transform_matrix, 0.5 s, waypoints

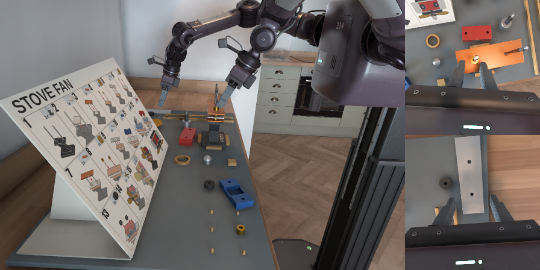R 670 -267 61, 28 0 -96, 2 -100 1, 63. L 442 40 161, 44 -12 -89, -26 -96 -1, 27. Base. Camera 499 789 381, 0 -91 -40, -100 -2 5
right matrix: 0.961 0.016 0.277 0.670 0.018 -1.000 -0.004 -0.267 0.277 0.008 -0.961 0.061; gripper: 0.063
left matrix: 0.857 -0.264 0.442 0.442 -0.237 -0.965 -0.116 0.040 0.457 -0.006 -0.890 0.161; gripper: 0.027
base: 0.000 0.000 0.000

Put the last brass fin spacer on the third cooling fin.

right matrix: 0.961 0.016 0.277 0.670 0.018 -1.000 -0.004 -0.266 0.277 0.009 -0.961 0.062
left matrix: 0.858 -0.264 0.441 0.420 -0.237 -0.965 -0.116 0.217 0.456 -0.005 -0.890 0.129; gripper: 0.030
